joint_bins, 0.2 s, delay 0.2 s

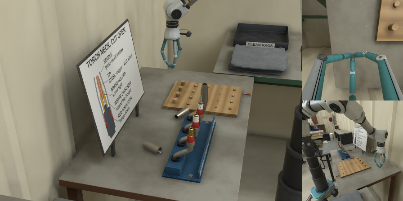R joints 47 91 -85 86 93 -51 -36, 311 -720 59, 0 0 -100, 86 51 0, 5, tips 0 -8 199, 8 5 199, -8 5 199. Torso joints 502. Base. Camera 831 1052 869, -20 -86 -48, -97 24 -2

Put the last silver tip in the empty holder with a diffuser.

128 133 133 156 112 122 157 0 128 128 128 128 128 128 128 128 128 128 128 128 128
